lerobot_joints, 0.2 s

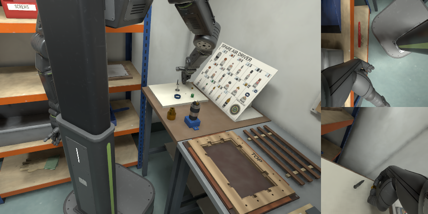R joints 50 18 -98 44 68 -12 8, 566 -117 815, 0 0 -100, 84 54 0, 1, tips 15 28 89, 16 47 90, 5 36 59, -8 33 53, -18 33 48. L joints -25 9 -8 33 9 -25 11, -110 273 624, -81 -5 -58, -56 -18 81, 81, tips 13 10 103, 18 -89 104, 3 -90 105, -11 -90 102, -24 -88 86. Torso joints 925. Base. Camera -521 -512 1375, 75 37 -55, 49 -87 9
{"right_j1.pos": 49.8, "right_j2.pos": 18.5, "right_j3.pos": -97.8, "right_j4.pos": 44.5, "right_j5.pos": 67.6, "right_j6.pos": -12.4, "right_j7.pos": 7.7, "right_grip.pos": 1, "right_thumb_x.pos": 14.6, "right_thumb_y.pos": 28.4, "right_thumb_z.pos": 89.4, "right_index_x.pos": 15.6, "right_index_y.pos": 47.5, "right_index_z.pos": 90.4, "right_middle_x.pos": 5.4, "right_middle_y.pos": 36.5, "right_middle_z.pos": 58.7, "right_ring_x.pos": -8.1, "right_ring_y.pos": 33.4, "right_ring_z.pos": 52.7, "right_little_x.pos": -17.8, "right_little_y.pos": 33.2, "right_little_z.pos": 47.8, "left_j1.pos": -25.3, "left_j2.pos": 9.0, "left_j3.pos": -8.0, "left_j4.pos": 33.0, "left_j5.pos": 9.5, "left_j6.pos": -25.4, "left_j7.pos": 10.7, "left_grip.pos": 100, "left_thumb_x.pos": 12.6, "left_thumb_y.pos": 10.5, "left_thumb_z.pos": 103.3, "left_index_x.pos": 17.7, "left_index_y.pos": -89.1, "left_index_z.pos": 104.2, "left_middle_x.pos": 3.4, "left_middle_y.pos": -89.6, "left_middle_z.pos": 105.2, "left_ring_x.pos": -10.5, "left_ring_y.pos": -90.1, "left_ring_z.pos": 102.1, "left_little_x.pos": -23.7, "left_little_y.pos": -87.9, "left_little_z.pos": 85.7, "t1.pos": 925.2, "forward.pos": 0.0, "left.pos": 0.0, "turn_left.pos": 0.0}

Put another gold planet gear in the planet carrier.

{"right_j1.pos": 54.1, "right_j2.pos": 24.6, "right_j3.pos": -102.0, "right_j4.pos": 55.1, "right_j5.pos": 71.7, "right_j6.pos": -12.9, "right_j7.pos": 3.1, "right_grip.pos": 0, "right_thumb_x.pos": 14.9, "right_thumb_y.pos": 30.7, "right_thumb_z.pos": 88.6, "right_index_x.pos": 16.0, "right_index_y.pos": 45.4, "right_index_z.pos": 89.4, "right_middle_x.pos": 5.4, "right_middle_y.pos": 36.5, "right_middle_z.pos": 56.0, "right_ring_x.pos": -8.1, "right_ring_y.pos": 33.4, "right_ring_z.pos": 51.0, "right_little_x.pos": -17.8, "right_little_y.pos": 33.2, "right_little_z.pos": 45.9, "left_j1.pos": -24.8, "left_j2.pos": 9.0, "left_j3.pos": -8.0, "left_j4.pos": 32.0, "left_j5.pos": 9.6, "left_j6.pos": -24.9, "left_j7.pos": 10.6, "left_grip.pos": 100, "left_thumb_x.pos": 12.6, "left_thumb_y.pos": 10.4, "left_thumb_z.pos": 103.3, "left_index_x.pos": 17.7, "left_index_y.pos": -89.0, "left_index_z.pos": 104.2, "left_middle_x.pos": 3.4, "left_middle_y.pos": -89.5, "left_middle_z.pos": 105.2, "left_ring_x.pos": -10.5, "left_ring_y.pos": -90.1, "left_ring_z.pos": 102.1, "left_little_x.pos": -23.6, "left_little_y.pos": -87.9, "left_little_z.pos": 85.7, "t1.pos": 926.2, "forward.pos": -0.1, "left.pos": 0.0, "turn_left.pos": 0.0}
